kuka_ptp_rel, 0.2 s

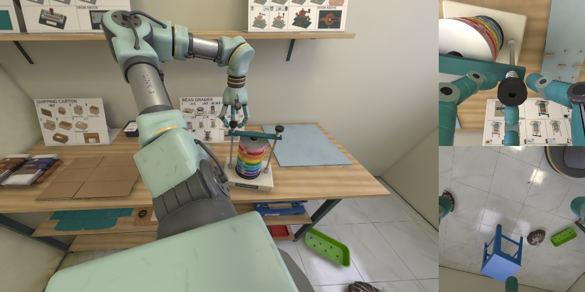R joints -46 85 77 115 -155 165 62, 281 -518 321, 0 0 -100, 42 91 0, 140, tips 0 -79 146, 67 39 146, -68 39 147. L joints 29 125 -36 112 -90 93 166, 244 556 327, 0 0 -100, -97 -24 0, 38, tips 0 27 146, 23 -13 147, -23 -13 147. Torso joints 402. Base. Head 74 41. Camera 46 81 646, 21 73 -66, 96 -28 0

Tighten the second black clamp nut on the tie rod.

R: GRIP(139.6)
L: PTP_REL {A1 0.10, A2 0.13, A3 -0.20, A4 0.01, A5 0.10, A6 -0.09, A7 -7.17}
L: GRIP(27.4)
L: SET_thumb({thumb_x 0.0, thumb_y -2.0, thumb_z 0.0})
L: SET_index({index_x -2.5, index_y 1.4, index_z 0.0})
L: SET_middle({middle_x 2.5, middle_y 1.4, middle_z 0.0})
